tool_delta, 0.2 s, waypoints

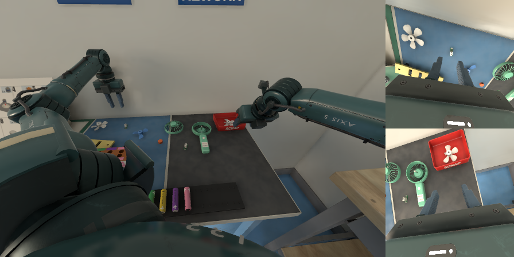R 199 301 401, -4 83 56, 100 0 7, 56. L -378 313 573, -2 100 -1, 100 2 8, 36. Base. Head 42 39. Camera 442, 0 63 78, 100 0 0

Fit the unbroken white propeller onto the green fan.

R500500500500500500500 L500499501500500500500 B466530500
